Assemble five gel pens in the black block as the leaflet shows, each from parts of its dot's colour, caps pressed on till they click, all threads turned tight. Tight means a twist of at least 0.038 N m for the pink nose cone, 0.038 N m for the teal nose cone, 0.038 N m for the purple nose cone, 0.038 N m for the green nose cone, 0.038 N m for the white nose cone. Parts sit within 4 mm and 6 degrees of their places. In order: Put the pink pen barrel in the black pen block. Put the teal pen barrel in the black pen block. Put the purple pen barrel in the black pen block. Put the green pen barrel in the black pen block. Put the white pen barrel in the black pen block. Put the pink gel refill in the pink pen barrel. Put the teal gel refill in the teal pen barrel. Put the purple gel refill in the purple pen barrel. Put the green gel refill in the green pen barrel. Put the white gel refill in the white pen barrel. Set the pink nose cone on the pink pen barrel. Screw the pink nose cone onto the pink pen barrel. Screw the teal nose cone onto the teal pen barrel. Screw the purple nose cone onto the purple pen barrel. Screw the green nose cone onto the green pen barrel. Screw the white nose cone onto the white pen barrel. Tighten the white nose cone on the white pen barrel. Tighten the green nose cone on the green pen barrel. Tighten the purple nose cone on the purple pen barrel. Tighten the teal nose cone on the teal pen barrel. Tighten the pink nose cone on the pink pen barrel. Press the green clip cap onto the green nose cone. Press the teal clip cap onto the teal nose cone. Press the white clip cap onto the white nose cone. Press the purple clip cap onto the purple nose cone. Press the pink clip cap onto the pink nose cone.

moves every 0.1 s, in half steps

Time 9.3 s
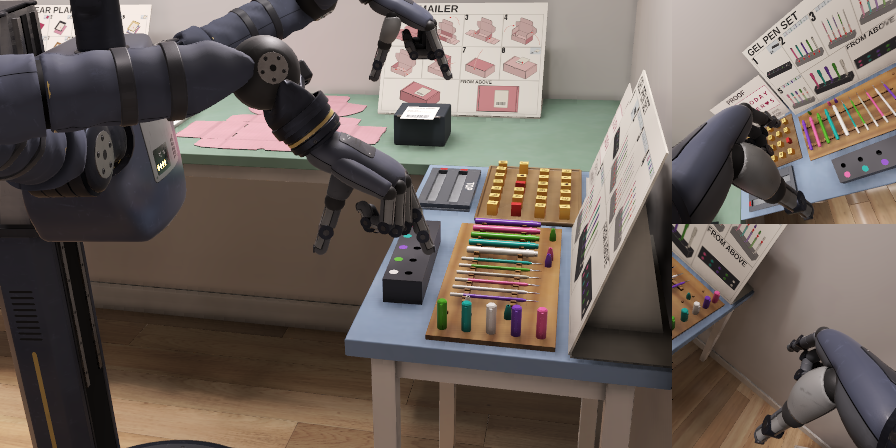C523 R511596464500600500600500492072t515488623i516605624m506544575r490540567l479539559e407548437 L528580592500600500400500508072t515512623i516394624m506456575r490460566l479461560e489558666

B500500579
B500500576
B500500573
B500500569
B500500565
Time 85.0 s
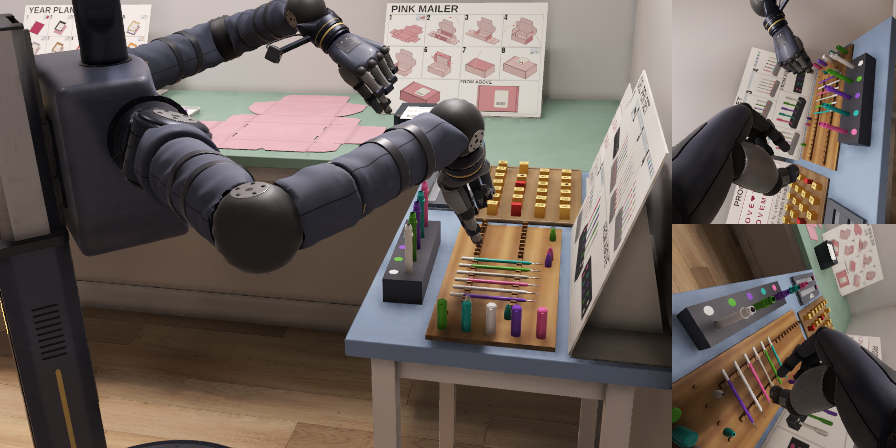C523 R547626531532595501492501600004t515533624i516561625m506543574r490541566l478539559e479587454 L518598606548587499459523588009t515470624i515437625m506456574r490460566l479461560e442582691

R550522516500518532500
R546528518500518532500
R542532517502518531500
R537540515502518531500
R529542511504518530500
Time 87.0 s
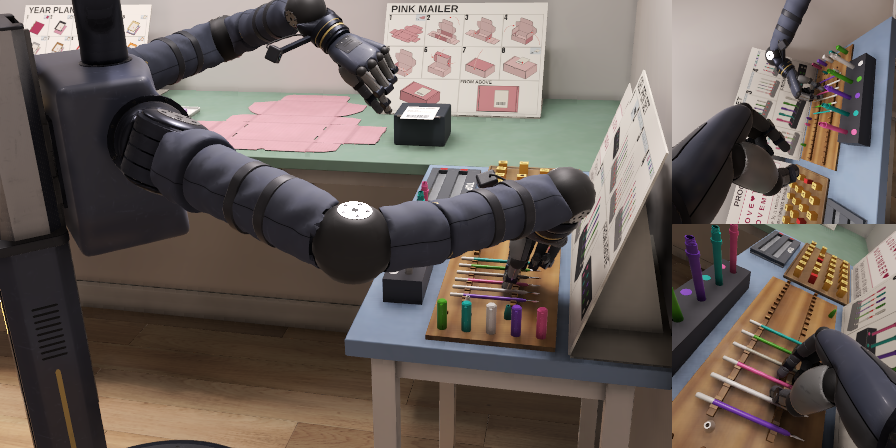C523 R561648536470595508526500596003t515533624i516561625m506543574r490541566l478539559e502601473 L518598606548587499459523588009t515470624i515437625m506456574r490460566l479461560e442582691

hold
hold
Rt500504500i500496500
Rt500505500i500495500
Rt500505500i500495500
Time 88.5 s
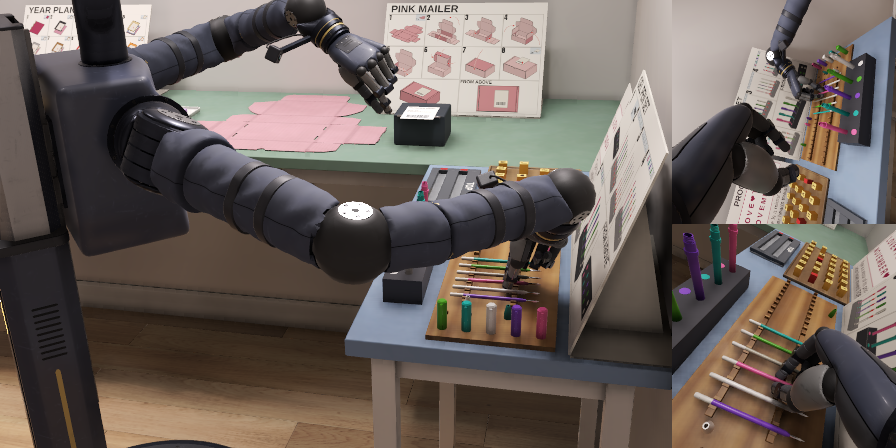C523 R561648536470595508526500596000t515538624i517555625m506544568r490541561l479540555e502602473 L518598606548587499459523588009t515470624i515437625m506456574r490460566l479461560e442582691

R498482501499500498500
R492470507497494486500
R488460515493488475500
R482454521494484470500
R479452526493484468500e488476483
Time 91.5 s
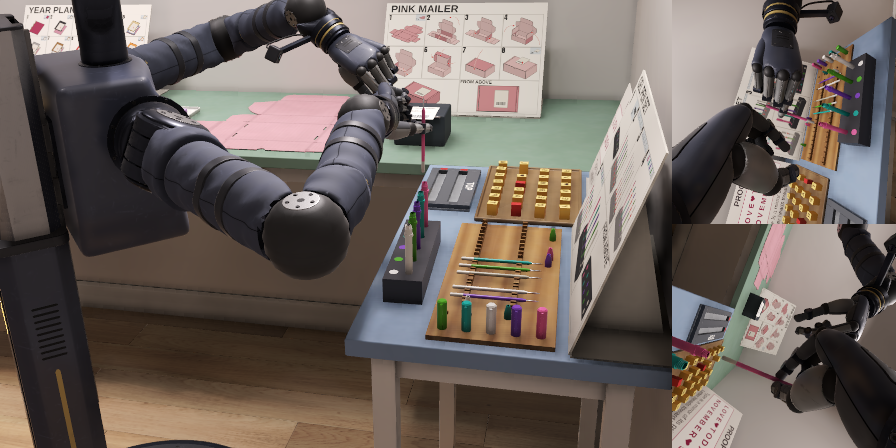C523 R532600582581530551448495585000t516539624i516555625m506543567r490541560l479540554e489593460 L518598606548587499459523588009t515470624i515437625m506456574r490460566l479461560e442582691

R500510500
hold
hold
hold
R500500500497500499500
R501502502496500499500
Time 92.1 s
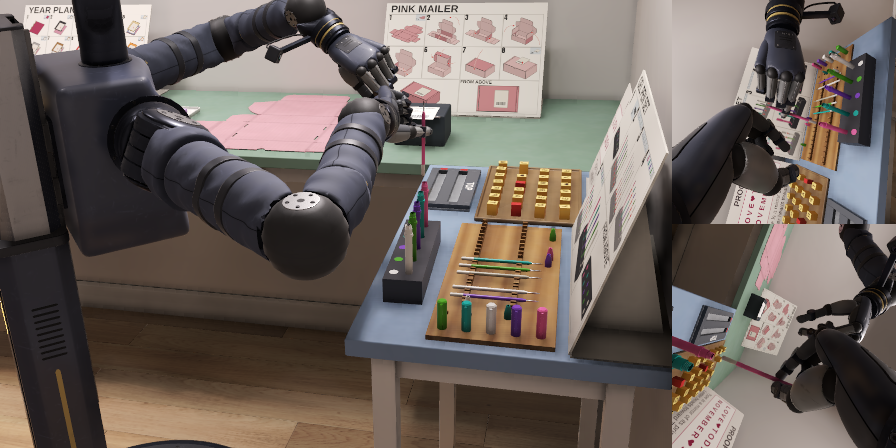C523 R532601582581530551448495585000t516539624i516555625m506543567r490541560l479540554e489593460 L518598606548587499459523588009t515470624i515437625m506456574r490460566l479461560e442582691

R501502502496500499500
R502502499496500499500
R502504499
R500508500
R500510500
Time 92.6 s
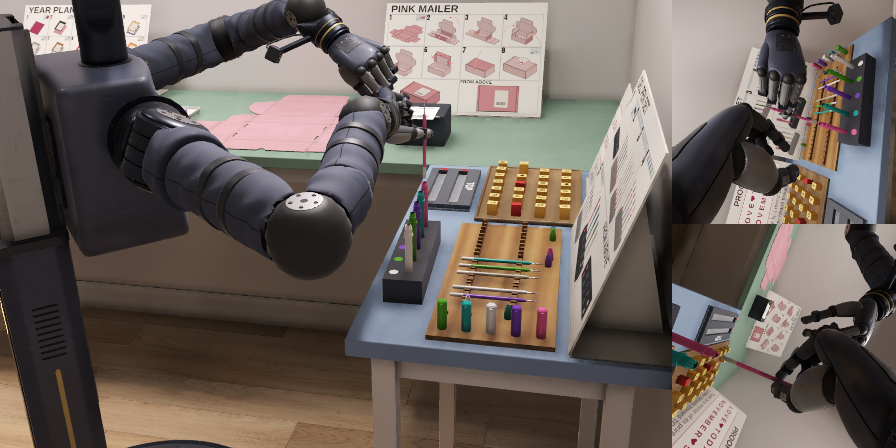C523 R533603582581532550448498585000t516539624i516555625m506543567r490541560l479540554e490593461 L518598606548587499459523588009t515470624i515437625m506456574r490460566l479461560e442582691

R500510500
R500510500
R498512501
R498512501
R500512500
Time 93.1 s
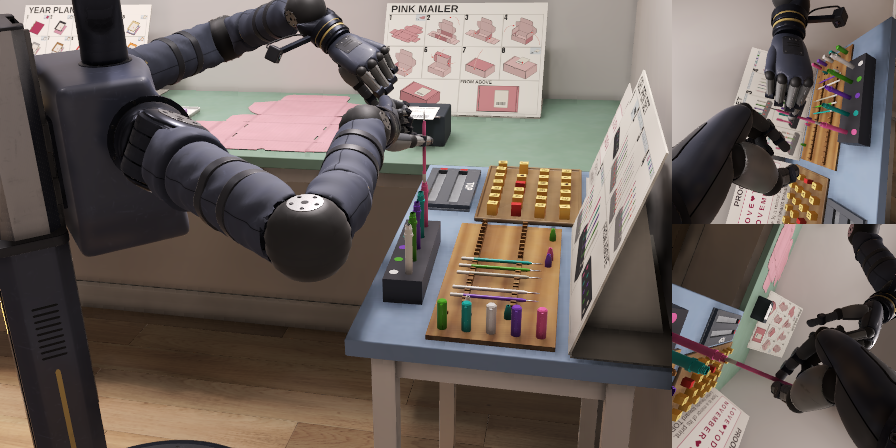C523 R533606582581532550448498585000t516539624i516555625m506543567r490541560l479540554e489594461 L518598606548587499459523588009t515470624i515437625m506456574r490460566l479461560e442582691

R500508500
hold
hold
R498512501t500505499i501493498
R500526500t500510497i502489496m500501499l500501499
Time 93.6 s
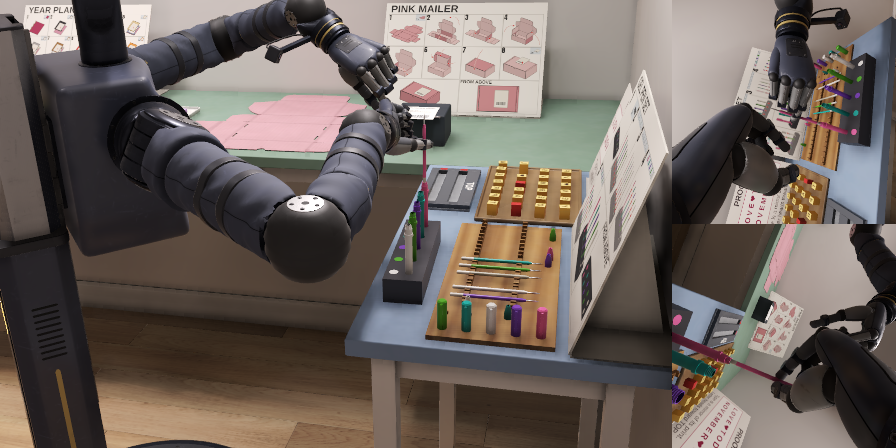C523 R533607582581532550448498586000t516539624i516555625m506543567r490541560l479540554e489594461 L518598606548587499459523588009t515470624i515437625m506456574r490460566l479461560e442582691

R500536500t501513496i503486495m500501498r500501498l500501498
R500542500t501513495m500500497
R500544500t501513495m500500497r500501497l500501498
R499542498t501513495
R499534498i501486494m500501498
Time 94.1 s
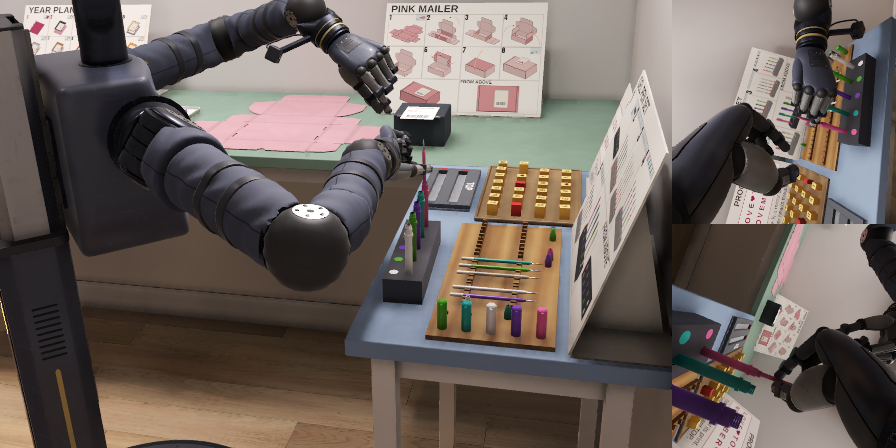C523 R533619582581532550448498585000t516540624i518555626m506544564r490542557l478542552e489597461 L518598606548587499459523588009t515470624i515437625m506456574r490460566l479461560e442582691

R499522498t501509497i500489496m500501499
R500510500t500503499i500496499m500500501
Rt500499500i501501500m500499501r500500501
Rt500498500i501502500
Rt500497500i500503500
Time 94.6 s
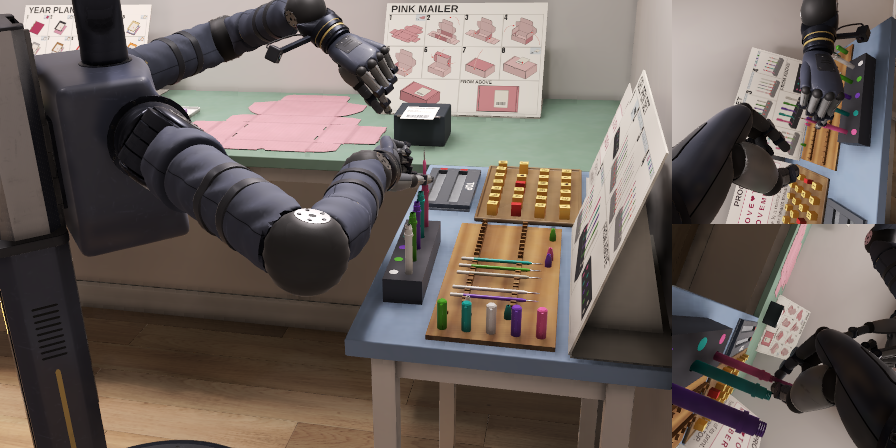C523 R533622582581532550448498586000t516538624i518556626m506544564r490542557l478542552e489598461 L518598606548587499459523588009t515470624i515437625m506456574r490460566l479461560e442582691

Rt500497500i500503500
Ri500503500m500500501l500500501
Rt500498500i499502500m500501504r500500502l500498503
R501498502498502501500m500500506r500497504l500499503
R501488502493508511500t500499500i499501500m500498505r500498506l501498505e511494509
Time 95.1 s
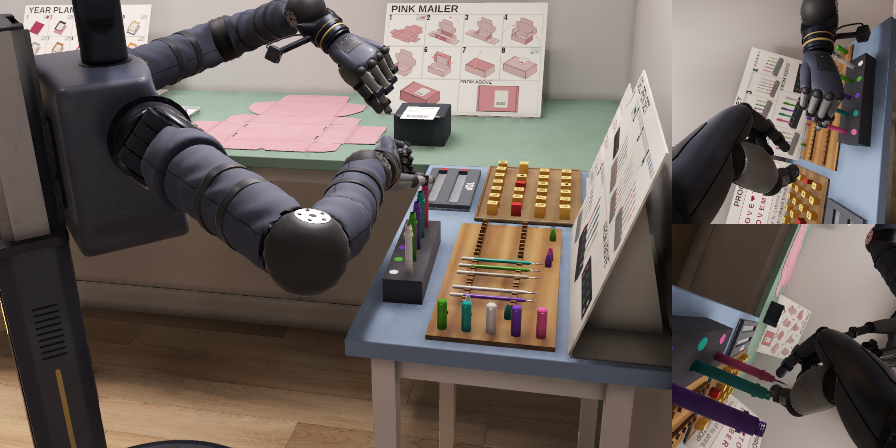C523 R533622582581532549449499586003t515534624i517560626m506544568r490542559l478540554e489598461 L518598606548587499459523588009t515470624i515437625m506456574r490460566l479461560e442582691

R501478504487514524500t500499500i499501500m500499504l500500503e523490517
R501466504485518531500m500499503r500501503e531488521
R504458499485518531500r500500502l500500502e531490527
R517460488485518531500m500500502r500500502
R530472477488518532500m500501502l501499502
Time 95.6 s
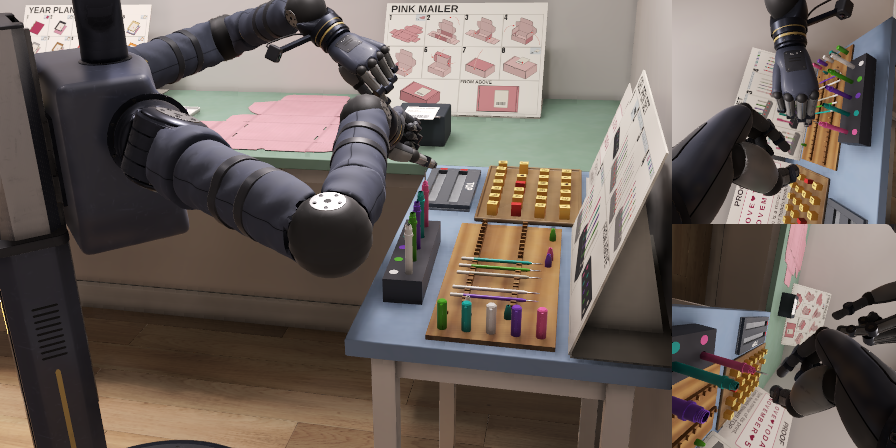C523 R535614580575558530463499593003t515533624i516561626m506543572r490540565l478540558e496595466 L518598606549587499459523588009t515470624i515437625m506456574r490460566l479461560e441581691

R537492472490516533500
R539510472490516533500
R539522472490518533500
R540526474490518533500
R538530474492518532500
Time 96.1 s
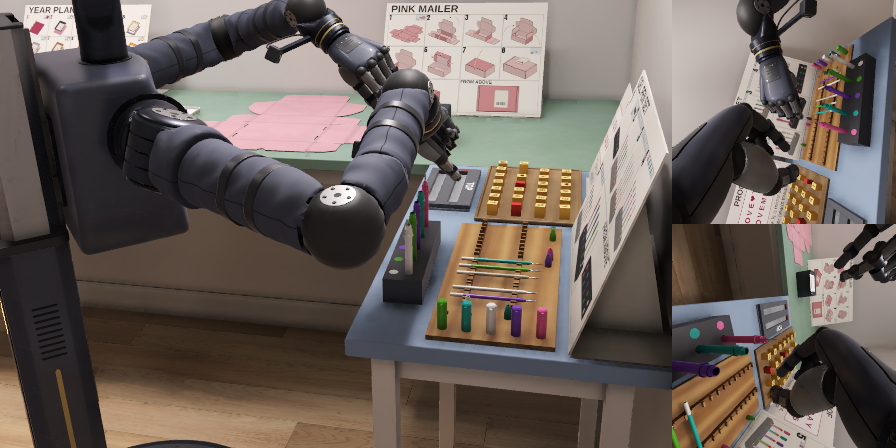C523 R544618572556582513479499598003t515533624i516561626m506544574r490540566l479539559e500595470 L518598606548587499459523588009t515470624i515437625m506456574r490460566l479461560e441581691

R538532474494518532500
R538534474495518534500
R538534474495518534500
R538534474497518533500
R536534475498518532500
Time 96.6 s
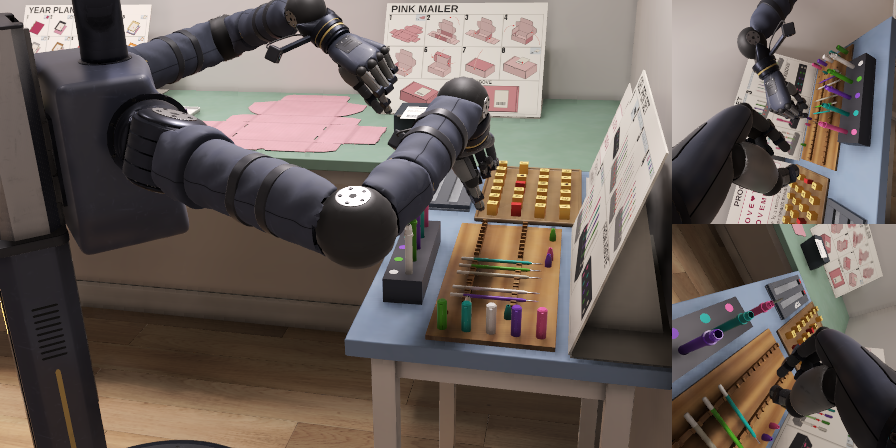C523 R554628564529596501496500600003t515533624i516561626m506544574r490540566l479539559e503597474 L518598606548587499459523588009t515470624i515437625m506456574r490460566l479461560e441581691

R536536475501518534500
R536538475501518534500
R535538473501516534500
R533538474503516533500e512506517
R528534478505518532500
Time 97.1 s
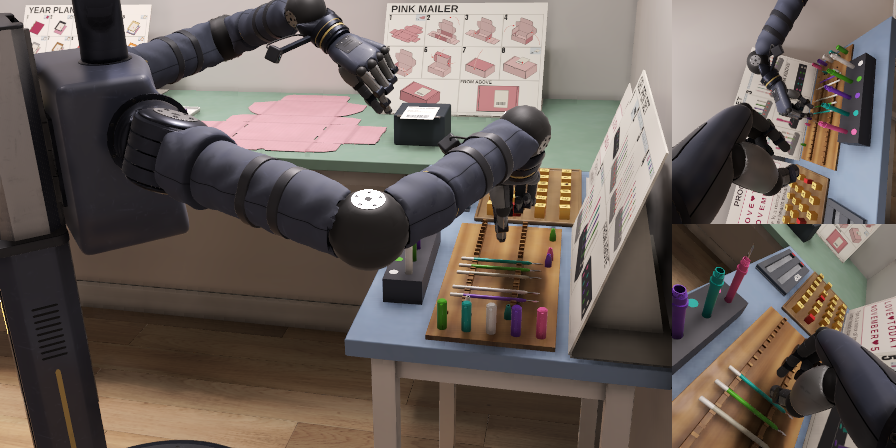C523 R562638557496600501513500599003t515533624i516561626m506544574r490540566l479539559e507600479 L518598606548587499459523588009t515470624i515437625m506456574r490460566l479461560e441581691

R524528483505518532500
R516522490507518532500
R511514494506516530500
R506506498504510518500
hold
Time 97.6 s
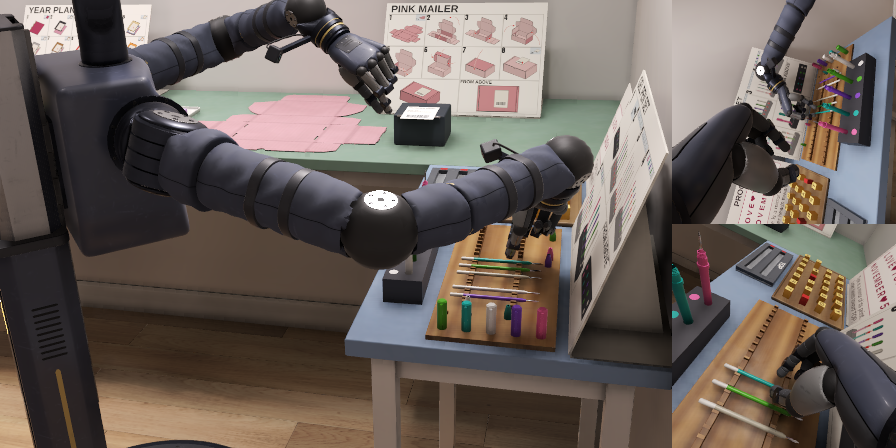C523 R565643555471595508527500596003t515533624i516561626m506544574r490540566l479539559e510603485 L518598606548587499459523588009t515470624i515437625m506456574r490460566l479461560e442582691

R498500501500500500500 L498500501
hold
hold
hold
R500508500
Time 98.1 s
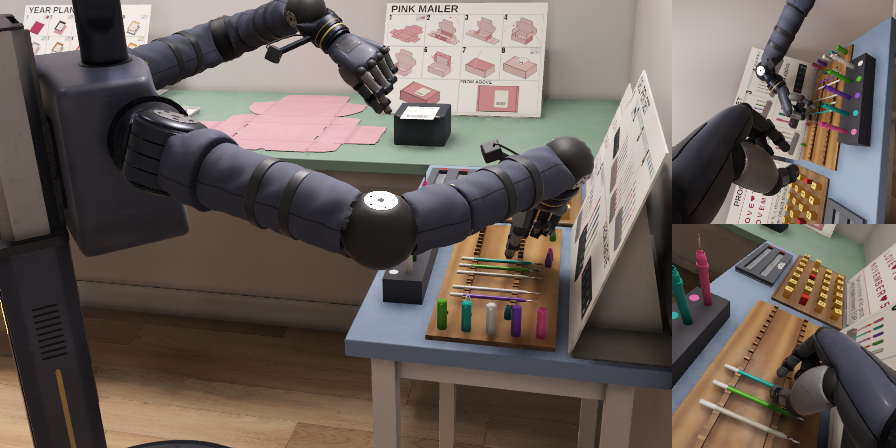C523 R565643555470595509527500596003t515533624i516561626m506544574r490540566l479539559e510603485 L518598607548587499459523588009t515470624i515437625m506456574r490460566l479461560e441582691

R502516499
R502520499
R500520500
R500516500
R500508500
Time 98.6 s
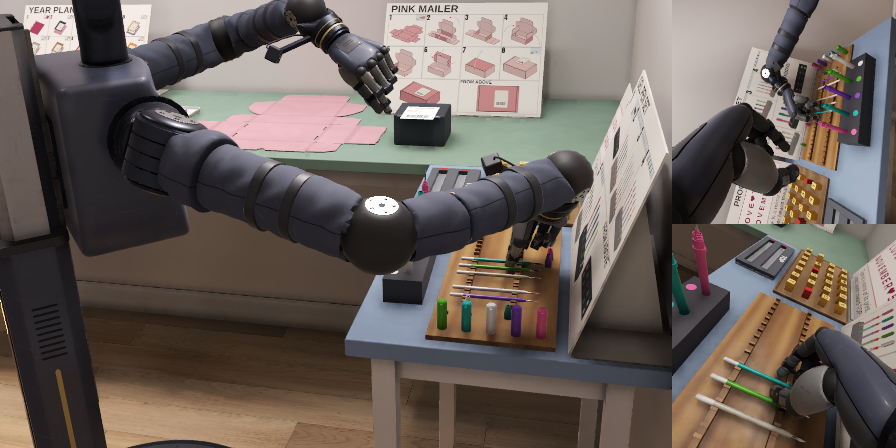C523 R566648555470595509527500596003t515533624i516561626m506544574r490540566l479539559e510605485 L518598607548587499459523588009t515470624i515437625m506456574r490460566l479461560e441582691

R500502500
hold
R500500500t500503501i500495500
Rt500504500i500494500
Rt500505500i501494500
Rt500506500i501493500
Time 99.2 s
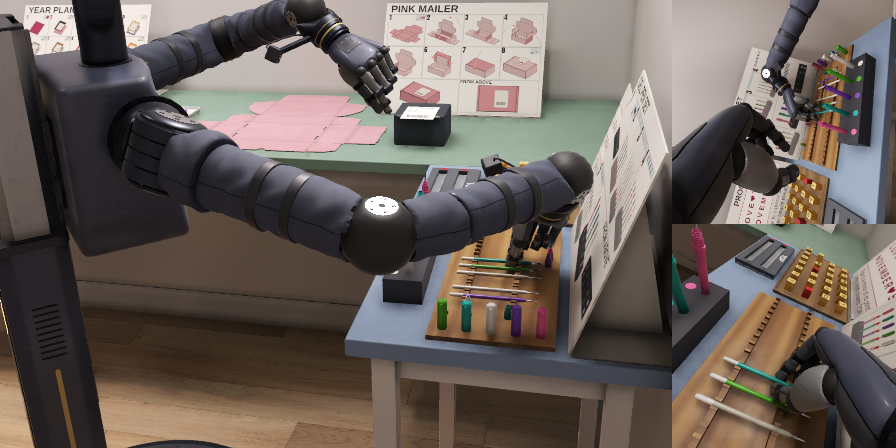C523 R566649555470595509527500596000t515537625i516556626m506544574r490540566l479539559e510605485 L518598607548587499459523588009t515470624i515437625m506456574r490460566l479461560e441582691

hold
Rt500503498i500495498
Rt500505498i500494498m500500497r500500497l500500498
hold
Ri501495498m500500497l500500497
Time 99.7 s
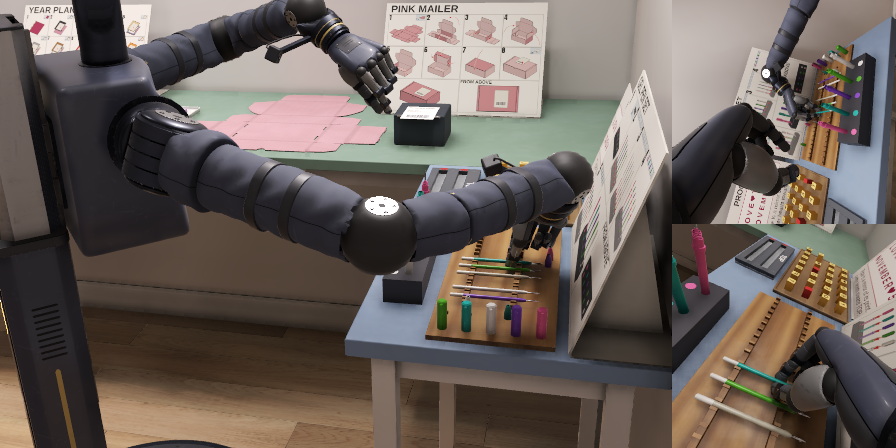C523 R566649555470595509527500596000t515537625i516554626m506544572r490540564l479539558e510605485 L518598607548587499459523588009t515470624i515437625m506456574r490460566l479461560e441582691

Rm500500497r500500497
R498494501m500500497l500501498
R498486501499498498500
R492472503495494487500t501505498m500500498r499501498l500501498
R485464505493488475500
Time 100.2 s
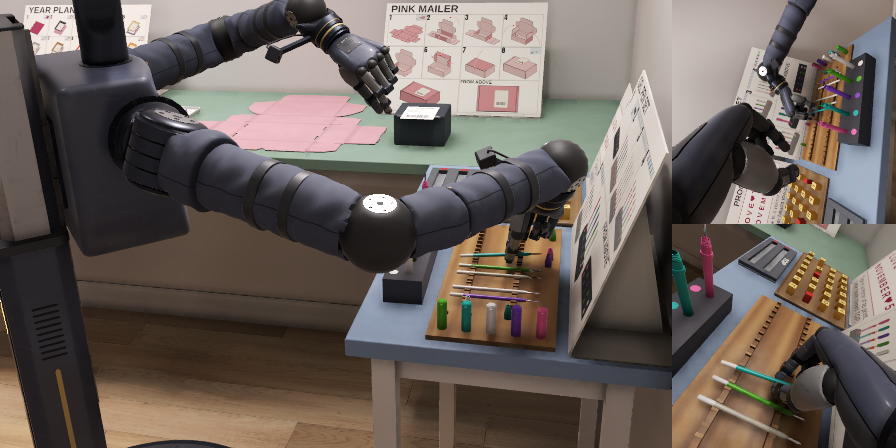C523 R565645555477597506524500597000t515538624i516554625m506544568r490541560l478540554e509603484 L518598607548588499459523588009t515470624i515437625m506456574r490460566l479461560e441582691

R477460508494486470500
R474458511494484470500
R473460514496484470500
R470462512496484470500
R470462510498484469500
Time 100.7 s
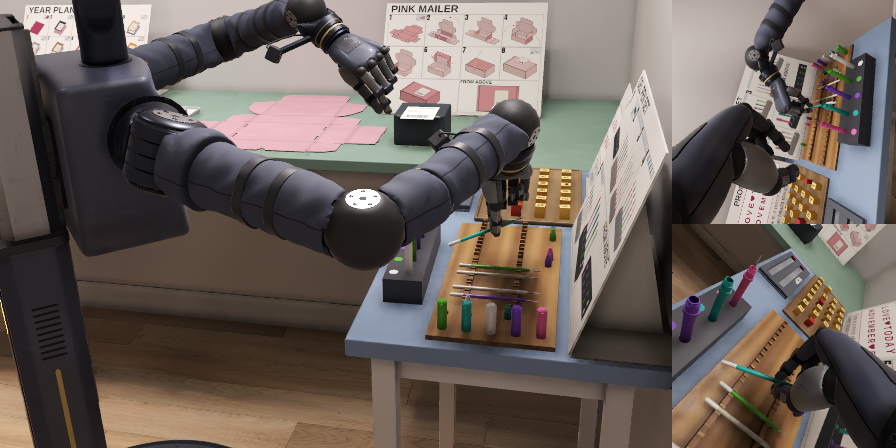C523 R558634558506600499509500600000t515537624i516554625m506544567r490541560l478541554e505599477 L518598607548588499459523588009t515470624i515437625m506456574r490460566l479461560e441582691

R470462510500486468500
R468462511500486468500
R469464513500484470500
R469466513502484470500
R469466513502484470500
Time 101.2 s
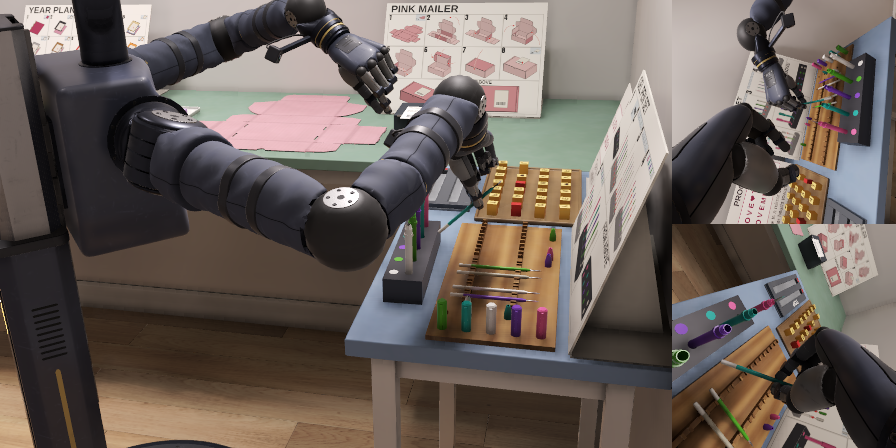C523 R551624561535593503494499600000t515537624i516554625m506544567r490541559l478541554e500596470 L518598607548588499459523588009t515470624i515437625m506456574r490460566l479461560e441582691

R468466511505484471500
R468466511507484470500
R468468511506484468500
R468466511507484470500
R468468511507484472500
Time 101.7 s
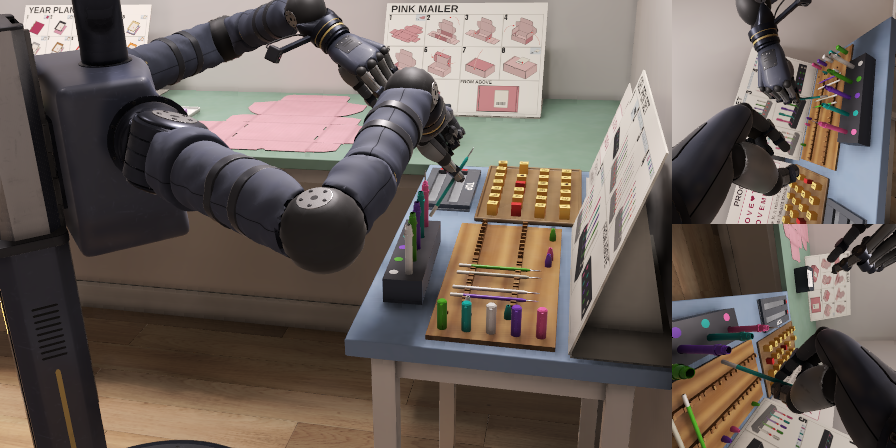C523 R543614565560579515479497598000t515537624i516554625m506544567r490541559l478541554e493593464 L518598607548588499459523588009t515470624i515437625m506456574r490460566l479461560e441582691

R468468511508484470500
R468468511510484469500
R470468510511484471500
R470470510512484473500
R470472510514484472500
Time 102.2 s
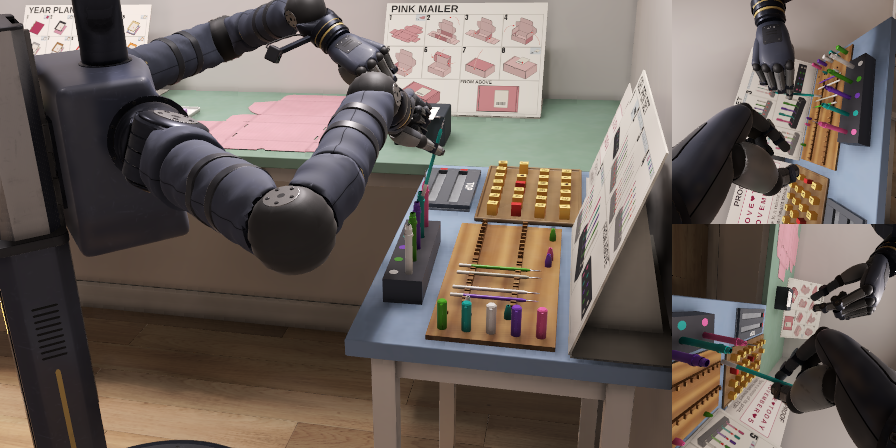C523 R535604568575557533463496593000t515537624i516554625m506544567r490541559l478541554e486590458 L518598607548588499459523588009t515470624i515437625m506456574r490460566l479461560e441582691

R472474510514484472500
R474478509514484472500i500496499
R481488507516484473500
R489498504517484475500
R494506502509490484500
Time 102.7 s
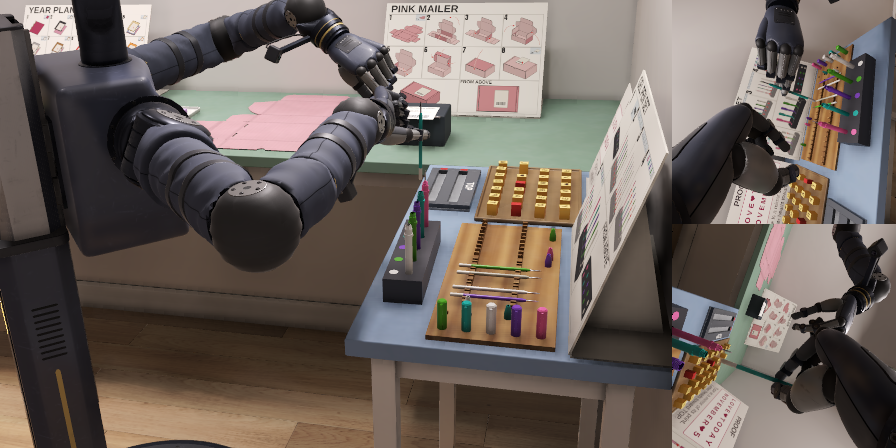C523 R530600571581531550449494586000t515538624i516554626m506544567r490541559l478541554e477586453 L518598607548587499459523588009t515470624i515437625m506456574r490460566l479461560e441582691

R498512501
R500514500
R500510500
R500504500
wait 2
R500502500
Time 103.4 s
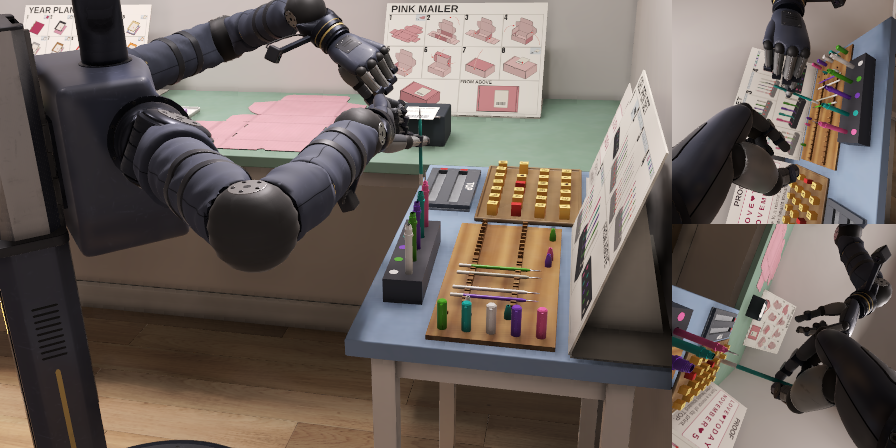C523 R530602571581531551448495585000t515538624i516554626m506544567r490541559l478541554e476586452 L518598607548587499459523588009t515470624i515437625m506456574r490460566l479461560e441582691

R498504501501500502500
R498506501
R500508500
R500510500
R500510500
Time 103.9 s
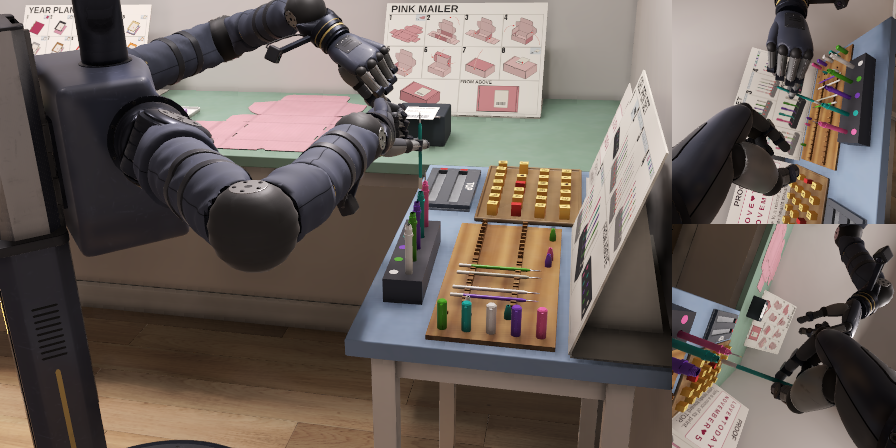C523 R530604571580531551448494585000t515538624i516554626m506544567r490541559l478541554e476586452 L518598607548587499459523588009t515470624i515437625m506456574r490460566l479461560e441582691

R500510500
R500510500
R500512500
R500514500
hold
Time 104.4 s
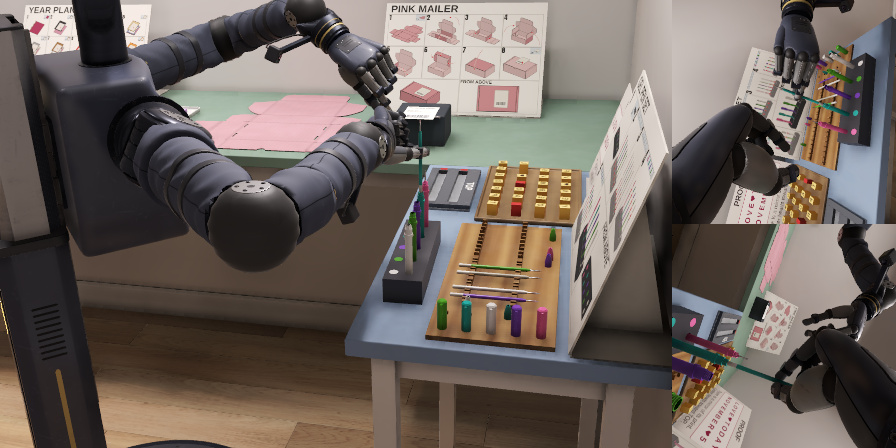C523 R530607571580531551448494585000t515538624i516554626m506544567r490541559l478541554e476586453 L518598607548587499459523588009t515470624i515437625m506456574r490460566l479461560e441582691

hold
R498500501
hold
hold
R500512500t502506498i501494498
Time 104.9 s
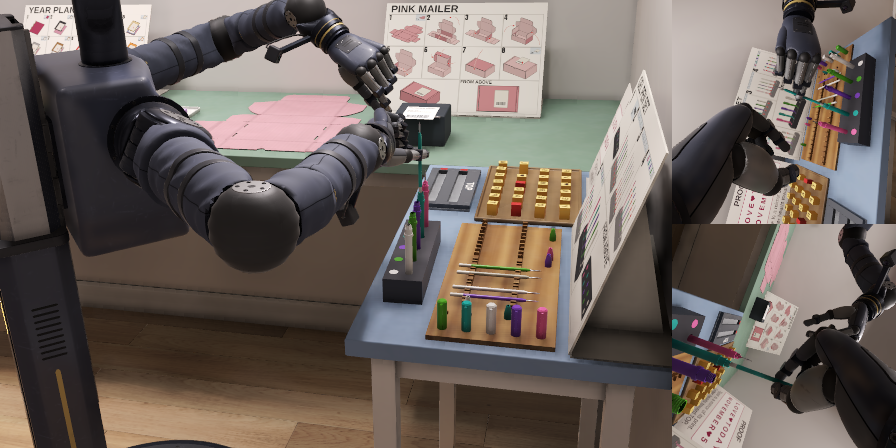C523 R530607571580531551448494585000t515538624i516554626m506544567r490541559l478541554e476586453 L518598607548587499459523588009t515470624i515437625m506456574r490460566l479461560e441582691

R500524500t502511496i502489496m500500499
R500534500t502514495i502486494m500501498r500501498l501501499
R502542499m500500497l501501498
R500544500m500500497r500501498
R498540501m500501498r500501498l500500498
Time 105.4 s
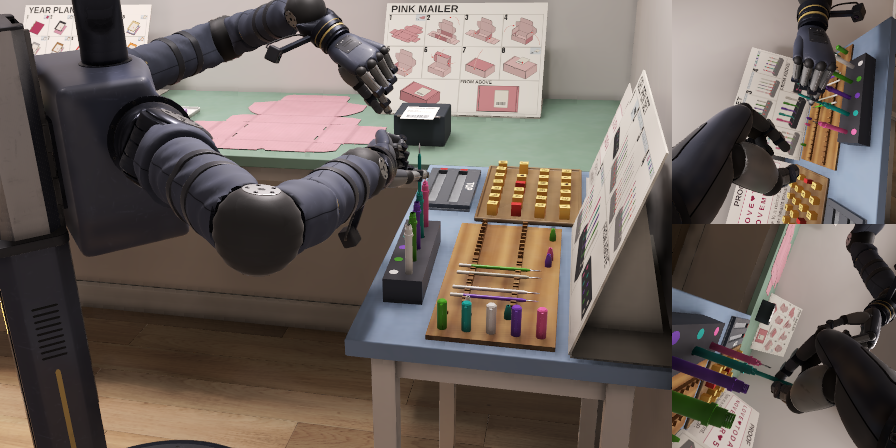C523 R530617571580531551448494585000t516539624i516553625m506544564r490542558l479542552e477587453 L518598607548587499459523588009t515470624i515437625m506456574r490460566l479461560e441582691

R498530501i502488495
R498522501t501510497i502491497m500500499e503512501 Le503498501
Rt500503499i500497499m500499500r500500501l500500501
R498508501t500499500i500501500
Rt500497500i500501500
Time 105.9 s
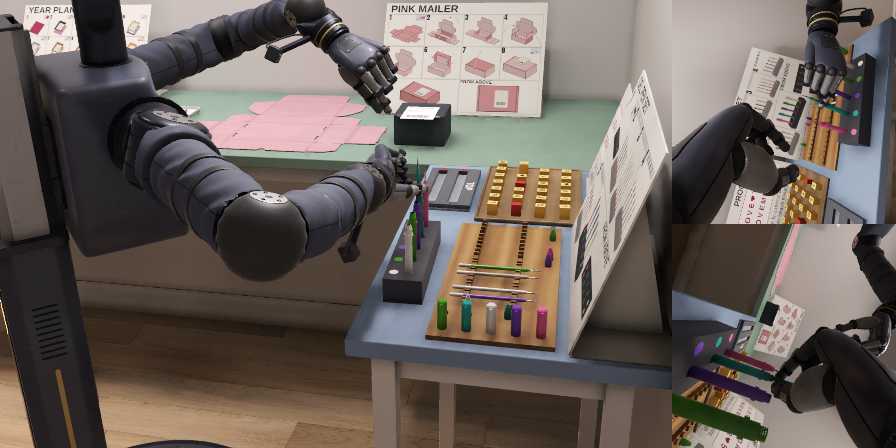C523 R530622571580531551448494585000t516538624i516554625m507544563r490542557l478541552e478589453 L517598606548587499459523588009t515470624i515437625m506456574r490460566l479461560e441582691

Rt500497500i500503500
Rt500497500
hold
Ri499503500m500498503r500498503l501498502
Ri499503500m500499507r500498504l501499503
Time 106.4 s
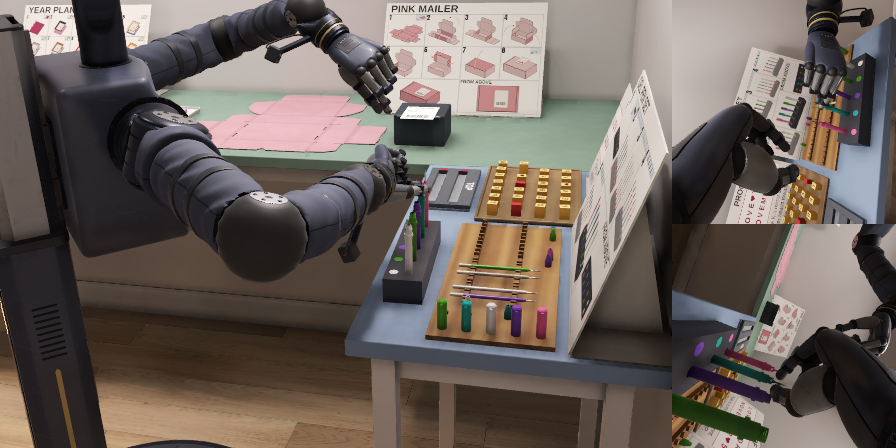C523 R530622571580531551448494585001t516534624i516557625m507544564r490542558l478541553e478590453 L518598607548587499459523588009t515470624i515437625m506456574r490460566l479461560e441582691

Rm500501505r500499503l501497504
R500498500498502501500t500499500i500502500m500500504r500500502l501498503
R503492501494506508500m500500502r500500502l501499503
R503486503491510516500m500500502r500500502
R501480502488512521500m500500502r500500502
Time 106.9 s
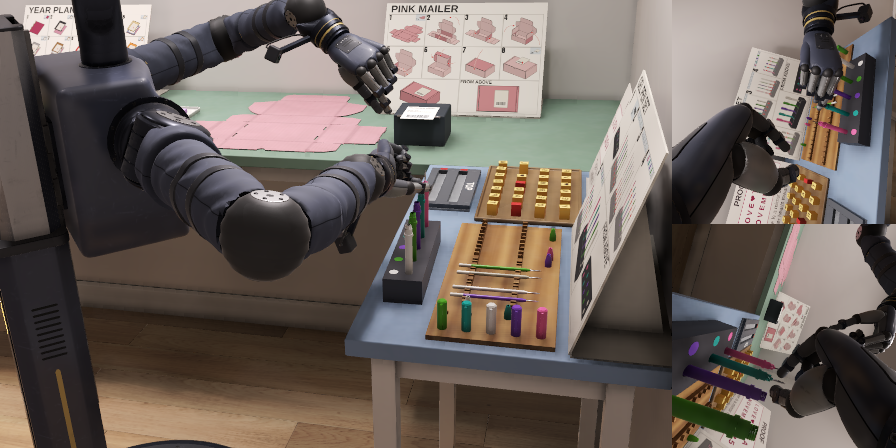C523 R530621571580538546453495588003t516534624i516560625m507543571r490541563l479538558e479589454 L518598607548587499459523588009t515470624i515437625m506456574r490460566l479461560e441582691

R503466497487514524500m500500502r500500502l500500501
R506460487486514526500m500500502r500500502l500500501
R516468473486516528500m500500502r500500502l500500501
R525480462489516529500
R529494454490516531500
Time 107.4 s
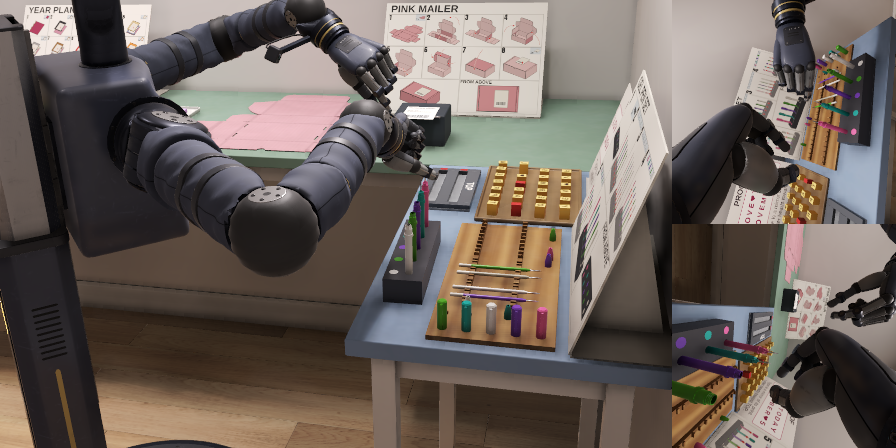C523 R534614565573562529467496594003t516534624i516560625m507543574r490541566l479539559e481589455 L518598607548587499459523588009t515470624i515437625m506456574r490460566l479461560e441582691

R529504454490516531500
R529512456491516529500
R530516458491516529500
R529520456492516530500
R530522458492516532500
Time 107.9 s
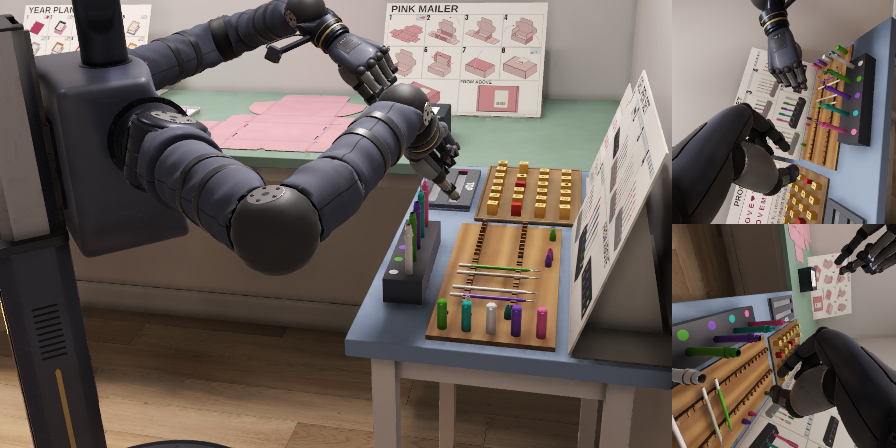C523 R541618552555583513482497598003t516534624i516560625m507543574r490541566l479539559e481589455 L518598607548587499459523588009t515470624i515437625m506456574r490460566l479461560e441582691

R530526458494516532500
R530526458495516529500
R528528459495516529500
R527530461496514531500
R529532460498514532500
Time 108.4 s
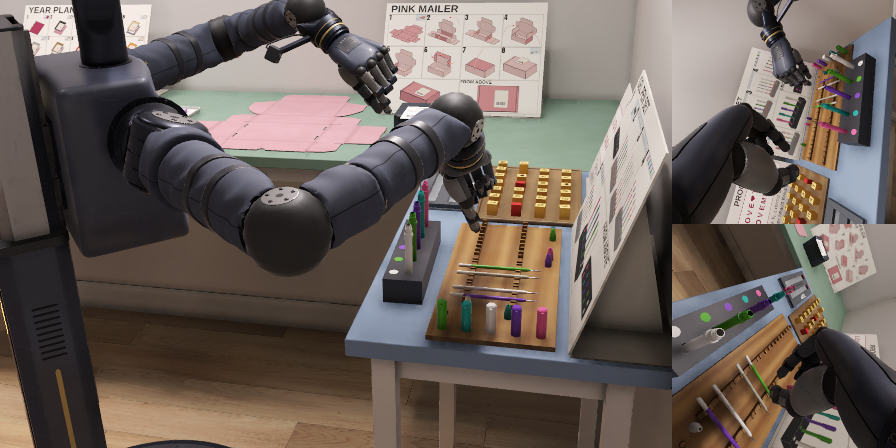C523 R548626540529596503497498600003t516534624i516560625m507543574r490541566l479539559e485590457 L517598607548587499459523588009t515470624i515437625m506456574r490460566l479461560e441582691

R529534460498516532500
R527536461500516530500
R525538462500516530500e518502509
R523538462502516531500
R525536468504516530500
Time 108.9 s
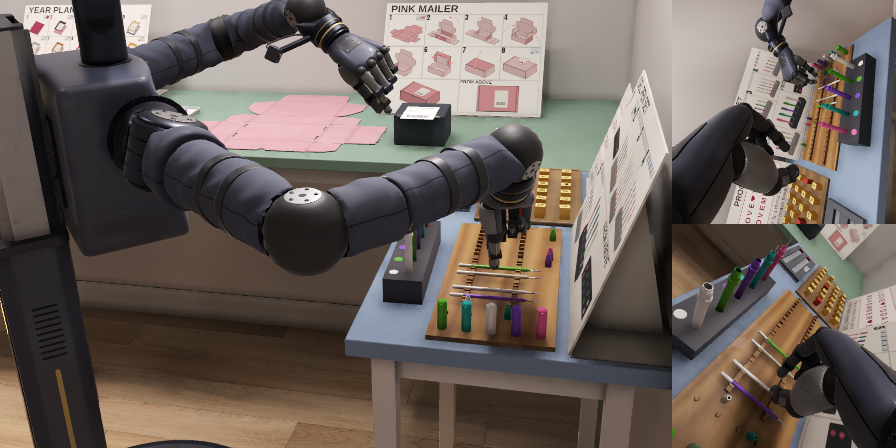C523 R554636529499600501513499599003t516534624i516560625m507543574r490541566l479539559e489592461 L518598607548587499459523588009t515470624i515437625m506456574r490460566l479461560e441581691

R521536474504514530500
R516530480504514530500
R511520488504514530500
R506514494505514526500
R503506497503508514500
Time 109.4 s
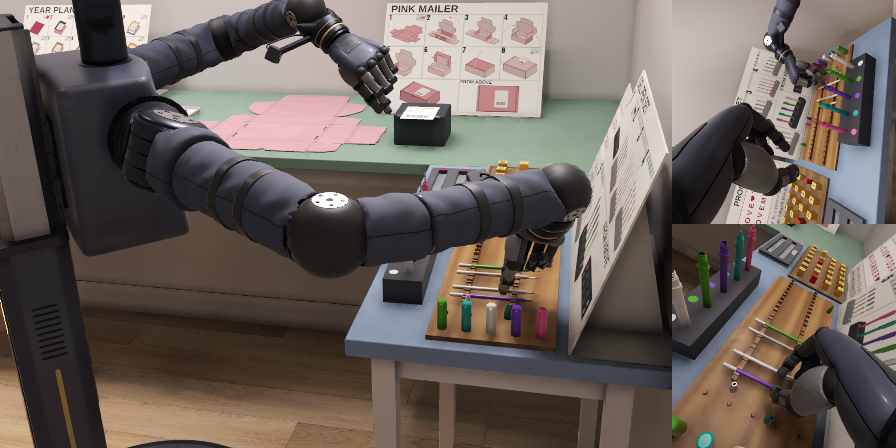C523 R557643525472596508526500596003t516534624i516560625m507543574r490541566l479539559e495596466 L518598607548587499459523588009t515470624i515437625m506456574r490460566l479461560e441581691

R499500498
R500498500
hold
R500502500
R500510500
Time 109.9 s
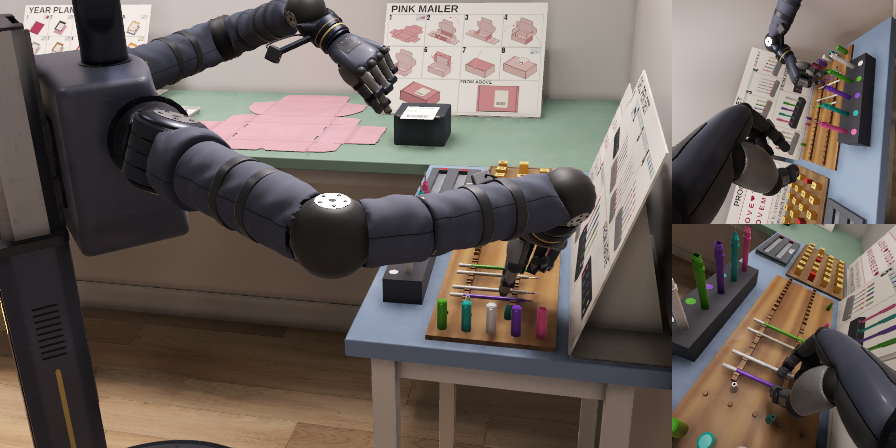C523 R557644525470595509527500596003t516534624i516560625m507543574r490541566l479539559e496596466 L518598607548587499459523588009t515470624i515437625m506456574r490460566l479461560e441581691

R500518500
R500520500
R500518500
R500514500
R500508500
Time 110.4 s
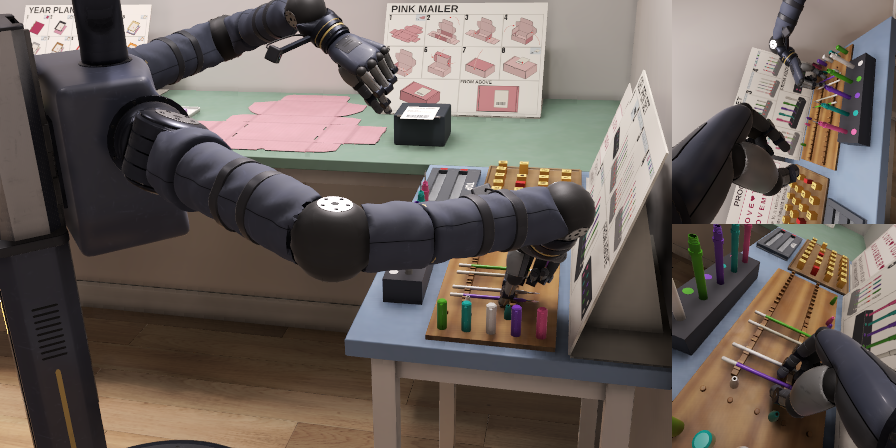C523 R557648525470595508527500596003t516534624i516560625m507543574r490541566l479539559e496597467 L518598607548587499459523588009t515470624i515437625m506456574r490460566l479461560e441581691

hold
hold
Rt499503500i500496500
hold
Ri500495500
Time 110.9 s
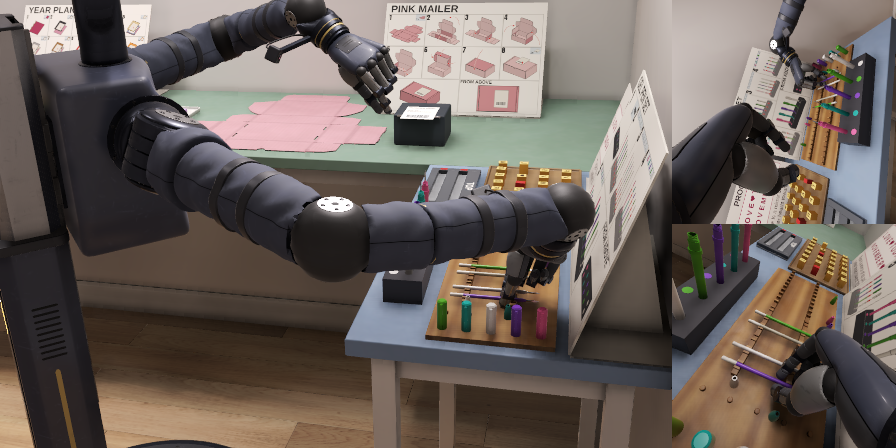C523 R557649525470595509527500596000t515536624i516557625m507543574r490541566l479539559e496597467 L518598607548587499459523588009t515470624i515437625m506456574r490460566l479461560e441581691

Rt500503500i501495500
Ri500495500
Rt500503501
R500500500t501502499i501496498
Rt501504498i501495497m500500497r500500497l500501498
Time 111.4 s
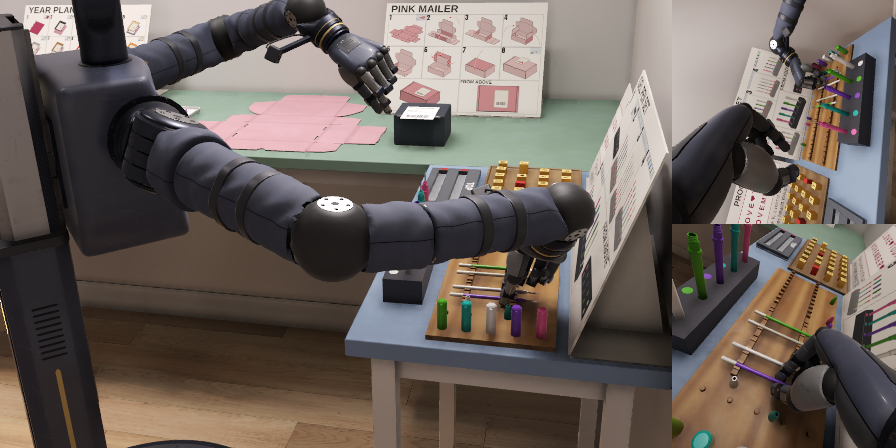C523 R557648525470595509527500596000t515537625i516554626m507543574r490541566l479539559e496597467 L518598607548587499459523588009t515470624i515437625m506456574r490460566l479461560e441581691

Rt501507498i501493498
Rm500500497r500500497l501500497
Rm500500497r500500497l501500498
Ri501493498m500500497l500501498
hold
R500498500t500506498m500501498r500501498l500501499
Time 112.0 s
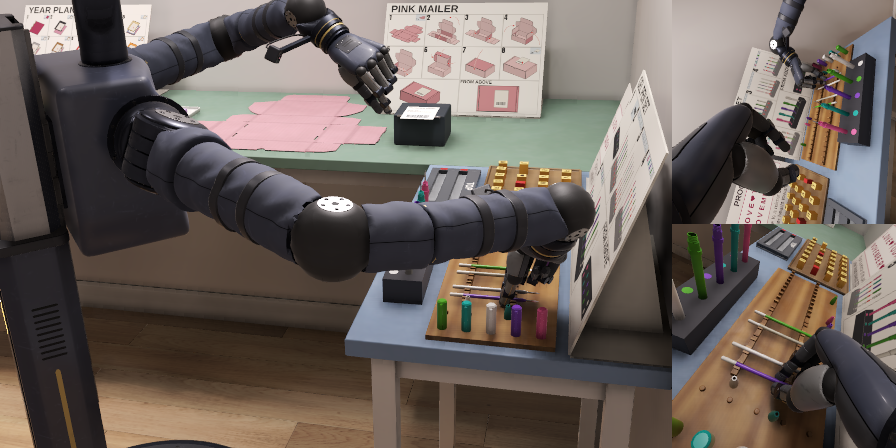C523 R558649525470595509527500596000t515538625i516554626m507543568r490541561l479540555e496597467 L518598607548587499459523588009t515470624i515437625m506456574r490460566l479461560e441581691

R500492500
R496482501499498496500
R492468507497492484500
R488458513495486472500
R482454517493484468500
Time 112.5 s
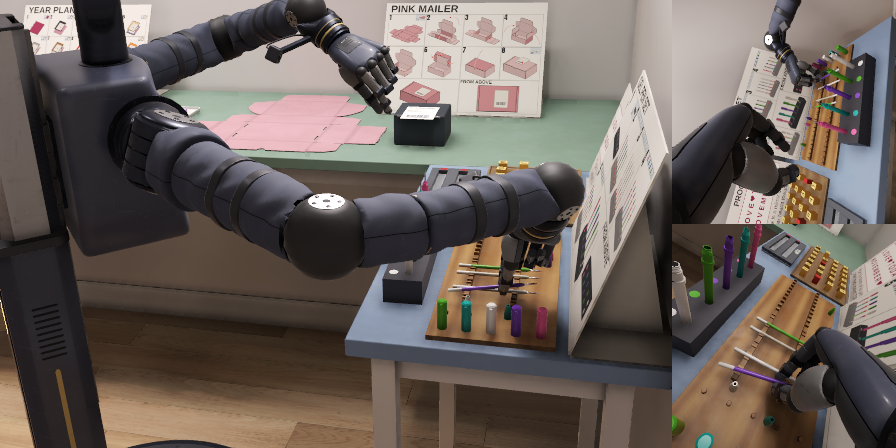C523 R556642526481598505522499598000t515538624i516554626m507544567r490541560l479540555e493595464 L518598606548588499459523588009t515470624i515437625m506456574r490460566l479461560e441581691

R479454520493484468500
R478454522496486470500
R476456523498486469500
R474458524498484469500
R474458524500484468500
